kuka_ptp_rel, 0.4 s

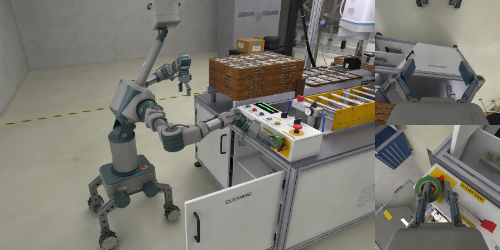R joints 108 103 -70 108 48 -62 8, 531 -703 390, 58 -59 -56, 10 73 -67, 29. L joints 132 13 -64 105 108 -114 98, 453 -6 453, 0 0 -100, 0 100 0, 96. Torso joints 18. Base. Camera -318 -1448 1000, 43 79 -43, 87 -49 -3

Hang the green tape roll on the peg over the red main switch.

R: PTP_REL {A1 -0.13, A2 0.98, A3 -0.16, A4 0.86, A5 0.13, A6 0.32, A7 0.26}
R: GRIP(35.0)
